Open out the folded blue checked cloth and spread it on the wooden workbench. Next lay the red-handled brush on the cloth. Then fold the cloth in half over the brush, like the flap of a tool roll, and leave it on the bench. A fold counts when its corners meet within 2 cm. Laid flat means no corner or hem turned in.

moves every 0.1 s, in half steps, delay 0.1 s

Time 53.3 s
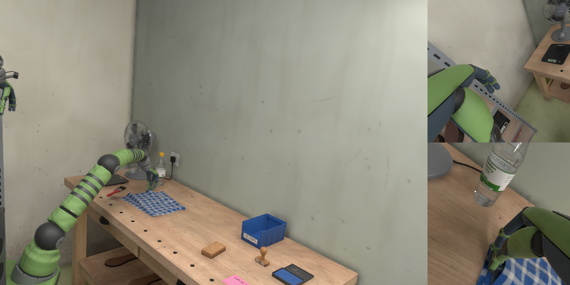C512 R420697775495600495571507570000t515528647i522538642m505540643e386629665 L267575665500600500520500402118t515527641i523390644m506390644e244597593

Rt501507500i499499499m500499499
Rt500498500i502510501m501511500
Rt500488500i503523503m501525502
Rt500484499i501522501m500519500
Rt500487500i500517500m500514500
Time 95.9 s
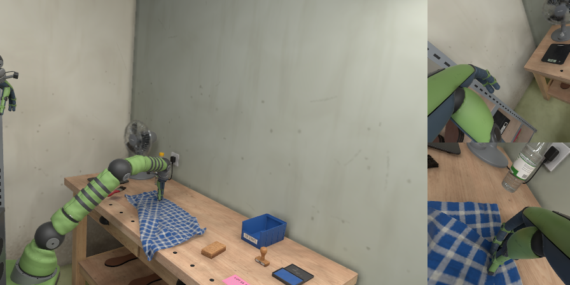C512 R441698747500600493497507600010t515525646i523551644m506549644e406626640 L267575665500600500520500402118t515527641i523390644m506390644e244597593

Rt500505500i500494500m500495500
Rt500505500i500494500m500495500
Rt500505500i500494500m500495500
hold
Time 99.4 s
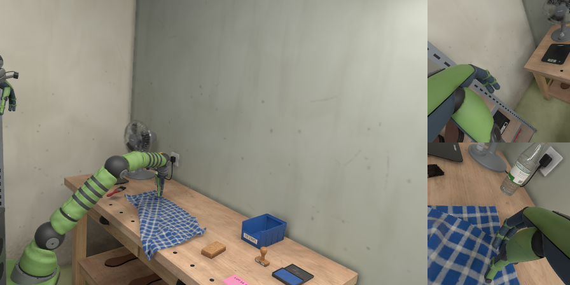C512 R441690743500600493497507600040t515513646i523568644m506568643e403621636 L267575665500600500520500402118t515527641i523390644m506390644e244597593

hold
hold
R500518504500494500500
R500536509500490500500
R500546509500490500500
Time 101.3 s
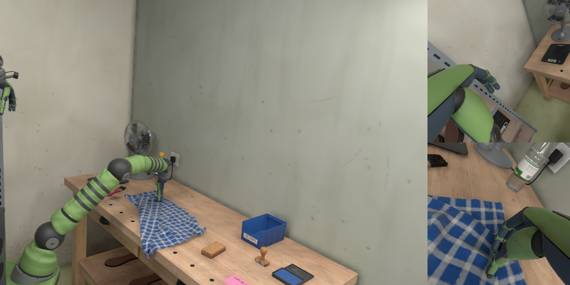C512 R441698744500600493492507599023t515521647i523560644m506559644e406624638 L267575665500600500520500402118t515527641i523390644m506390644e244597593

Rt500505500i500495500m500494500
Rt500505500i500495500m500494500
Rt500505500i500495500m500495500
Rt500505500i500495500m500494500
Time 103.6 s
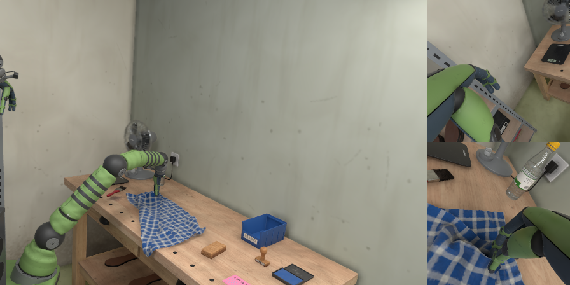C512 R436687742500600493492507599000t514528647i522543643m507543644e401619635 L267575665500600499520500402118t515527641i523390644m506390644e244597593

hold
hold
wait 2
R469480486502494496500
R439462471504486491500
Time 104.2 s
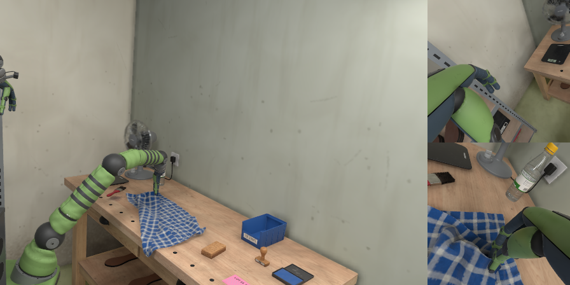C512 R435687741500600493492507599000t514528647i522543643m507543644e400618634 L267575665500600500520500402118t515527641i523390644m506390644e244597593

R406442456506478485500
R387432448507474484500
R378430444507472484500
R375432441507472484500
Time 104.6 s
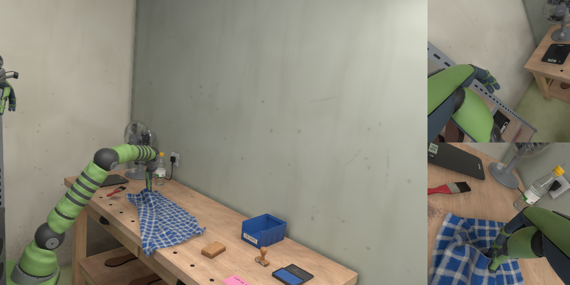C512 R421678735509600497481505598000t514528647i522543643m507543644e387607624 L267575665500600499520500402118t515527641i523390644m506390644e244597593

R370446438508470482500
R367462435508468482500e381450423
R365486434508468482500
R366508432508468482500
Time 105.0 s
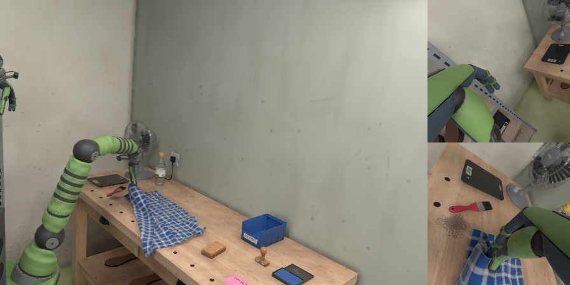C512 R401670726519598504464503593000t515528647i522543643m507543644e368598611 L267575665500600499520500402118t515527641i523390644m506390644e244597593

R368532433508470482500
R372550433508470482500
R376562434508470482500
R380568436507470484500
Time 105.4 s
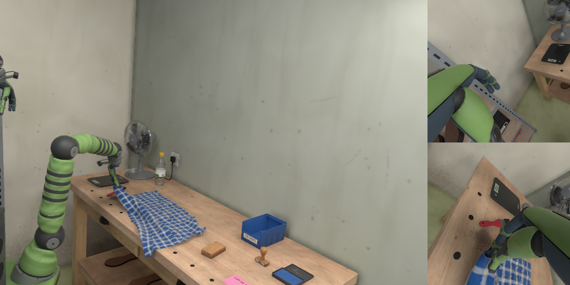C512 R380675716528595513449504586000t515528647i522543643m507543644e356596598 L267575665500600499520500402118t515527641i523390644m506390644e244597593

R385568438507472484500e466502439
R396568443506474485500
R420564454505482489500
R445560467
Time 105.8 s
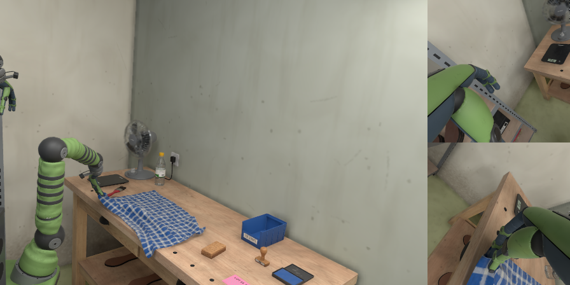C512 R362686707535591522437506577000t515528647i522543643m507543644e351596590 L267575665500600499520500402118t515527641i523390644m506390644e244597593

R468554477501496498500
R480548485
R487532490
hold
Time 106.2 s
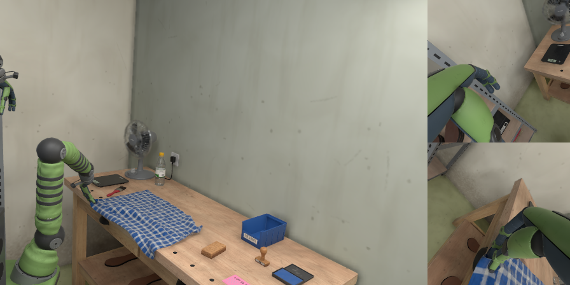C512 R356695703536590524435506575000t515528647i522543643m507543644e353596590 L267575665500600500520500402118t515527641i523390644m506390644e244597593

hold
hold
R501500498
hold
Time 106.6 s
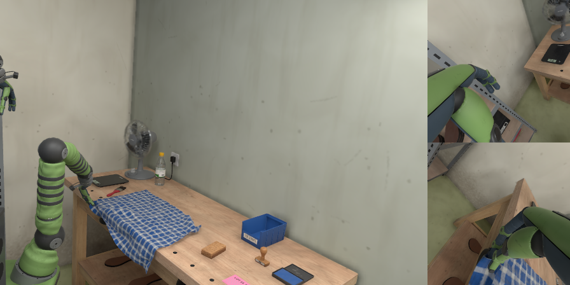C512 R356696703535590524434506575000t515528647i522543643m507543644e353596590 L267575665500600500520500402118t515527641i523390644m506390644e244597593

hold
hold
R498498499
hold
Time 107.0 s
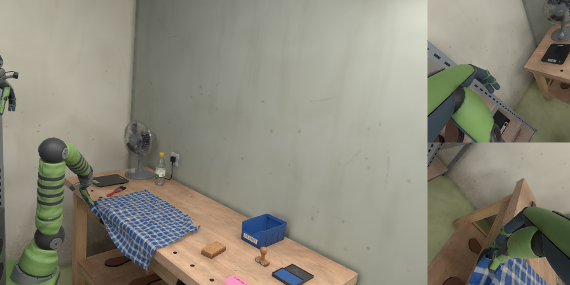C512 R356696703535591523434506575000t515528647i522543643m507543644e353596590 L267575665500600500520500402118t515527641i523390644m506390644e244597593

hold
hold
hold
hold
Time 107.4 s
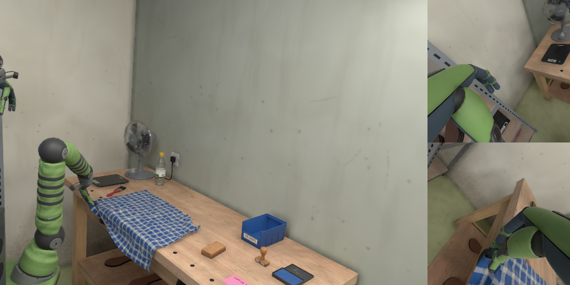C512 R356696703535591523434506575000t515528647i522543643m507543644e353596590 L267575665500600500520500402118t515527641i523390644m506390644e244597593

hold
Rt501518499i498492496m499494497
Rt501508500i500502498m499504498
Rt500494500i501516500m499512499
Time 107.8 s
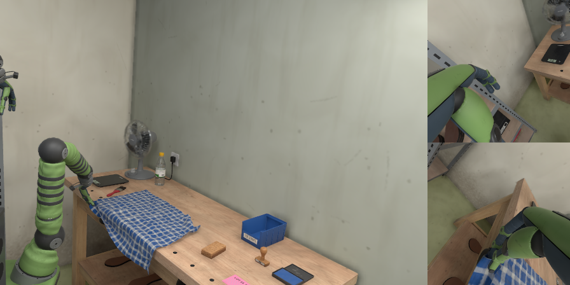C512 R356696703535591523434506575000t515529647i523544643m507543644e353596590 L267575665500600500520500402118t515527641i523390644m506390644e244597593

Rt500487500i500516500m499517500
Rt500484499i500518501m500514500
Rt500491500i500510501m500512501
Rt500497500
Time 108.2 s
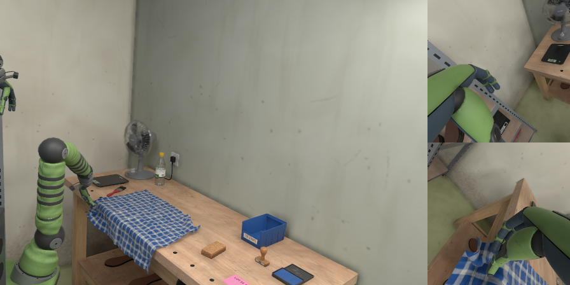C512 R356696703535591523434506575030t515517647i523563643m506561643e353596590 L267575665500600500520500402118t515527641i523390644m506390644e244597593

hold
Rm500501500
hold
R498486499500502500500
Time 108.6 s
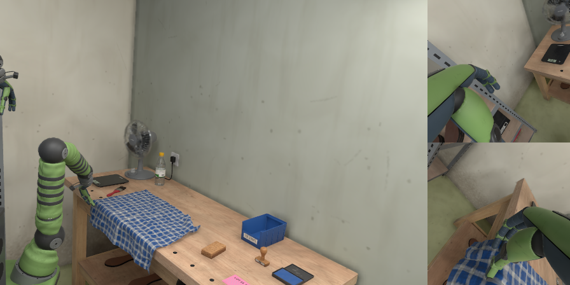C512 R356696703535591523434506575035t515516647i523566644m506566644e353596590 L267575665500600500520500402118t515527641i523390644m506390644e244597593

R494456499498506504500
R503426499498514505500
R532410497499520508500e447504466
R568416495498524510500e462504477
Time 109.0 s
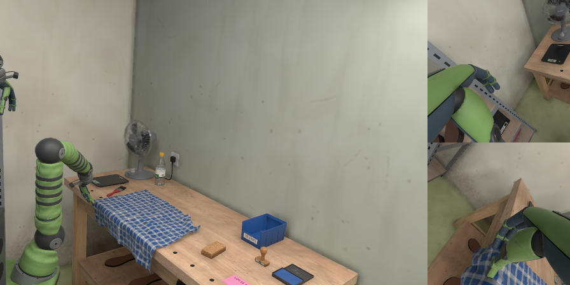C512 R356689703535591521438506578035t515516647i523566644m506566644e347596586 L267575665500600500520500402118t515527641i523390644m506390644e244597593

R604436493497524512500e488502493
R624456491497524512500e510500507
R637472486497524512500e522498514
R640480481496524509500e525498518
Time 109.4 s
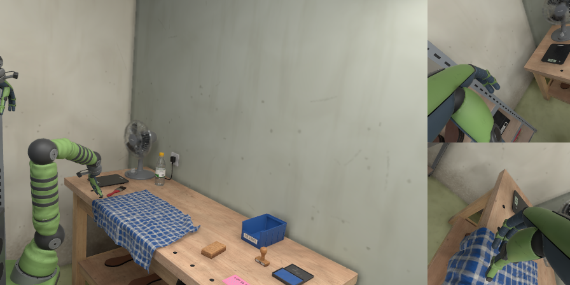C512 R372679701531594515449503586035t515516647i523566644m506566644e347597586 L267575665500600500520500402118t515527641i523390644m506390644e244597593

R638486476496522509500e528498521
R638492469496522509500e528498521
R636498464498522510500e530498522
R637504458498524510500
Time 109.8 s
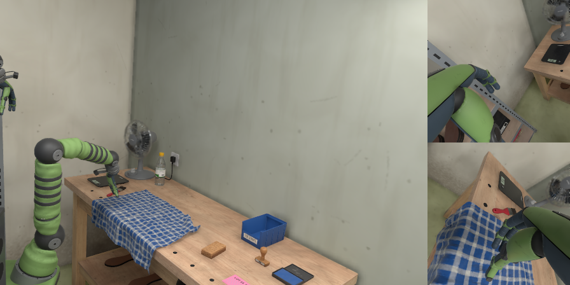C512 R394677697526596510460502591035t515516647i523566644m506566644e352596589 L267575665500600500520500402118t515527641i523390644m506390644e244597593

R634506454496524509500
R634508454496524509500
R634508454497522507500
R634508454497522507500
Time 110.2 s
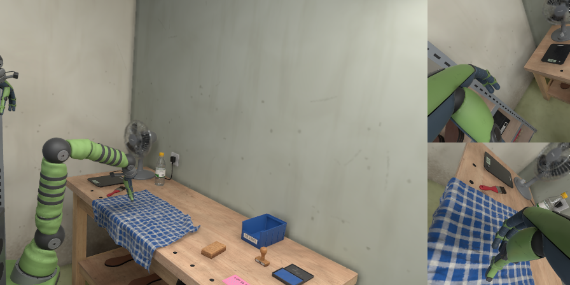C512 R416679690522598505472501596035t515516647i523566644m506566644e359596594 L267575665500600500520500402118t515527641i523390644m506390644e244597593

R635508452499522508500
R635508452498522510500
R634508454498522510500
R634508454496524509500
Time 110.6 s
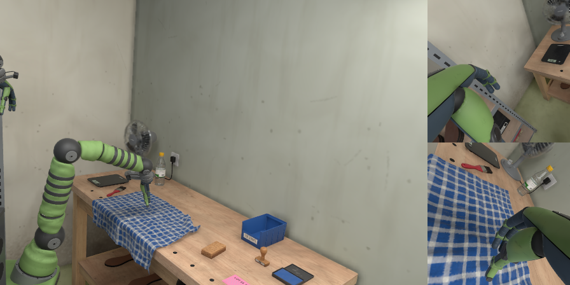C512 R439680682516599501484501599035t515516647i523566644m506566644e368598600 L267575665500600500520500402118t515527641i523390644m506390644e244597593

R634508454496524509500
R633508452496524509500
R632508453496522509500
R633508452496522509500
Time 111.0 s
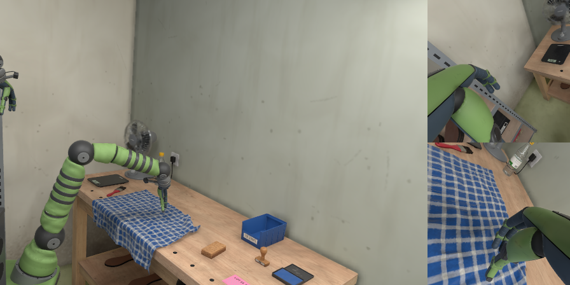C512 R460682674510599498497503600035t515516647i523566644m506566644e380602609 L267575665500600500520500402118t515527641i523390644m506390644e244597593

R634508454499522508500
R635508452499522508500
R634508454499522508500e596562545
R628508454496522509500
